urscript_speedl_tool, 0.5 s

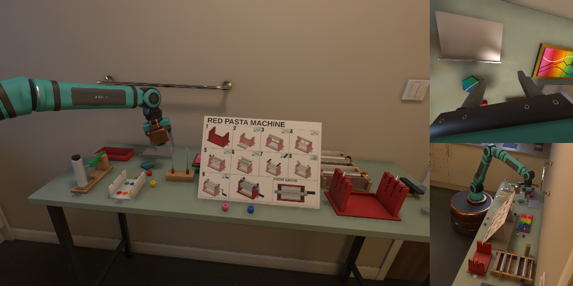R -219 418 902, 21 97 7, 95 -23 23, 69. Base. Camera 1343, 1 41 91, 100 -3 0

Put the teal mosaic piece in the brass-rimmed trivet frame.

speedl(in_tool([-0.056, -0.113, 0.037, 0.38, -0.48, 0.43]), a=5)
rq_move(95)
set_base([0.000, 0.000, 0.000])
